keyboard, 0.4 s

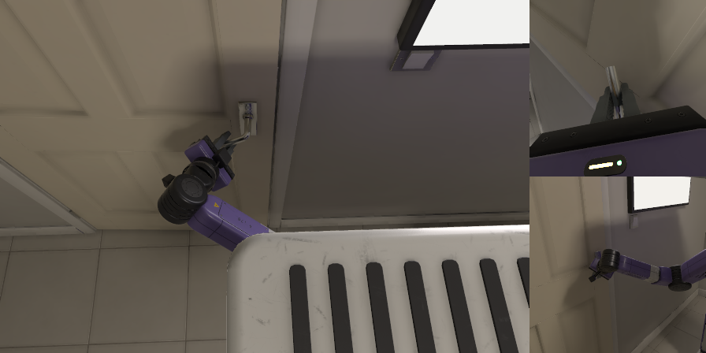R -78 885 467, 27 57 78, -54 -59 61, 16. Camera 1854, 1 92 39, 100 -1 0

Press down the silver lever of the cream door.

> a10 s75 e6 x16
